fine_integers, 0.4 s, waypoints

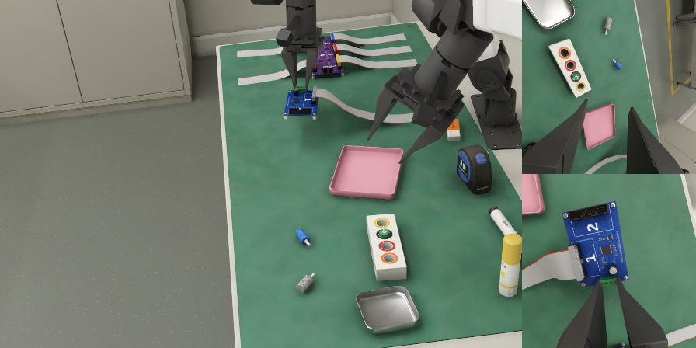R 425 -332 82, 4 18 -98, 100 -7 3, 19. L 289 59 189, 50 -9 -86, 77 -41 49, 52. Camera 356 1004 798, 10 -82 -56, -99 -6 -10
42528,-33198,8217,-22152,-20676,-2292,1873,28863,5882,18862,23156,14502,5539,5200

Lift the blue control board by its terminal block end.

40071,-25128,11419,-21340,-21701,-2219,873,28066,999,19279,26003,9567,7783,5200
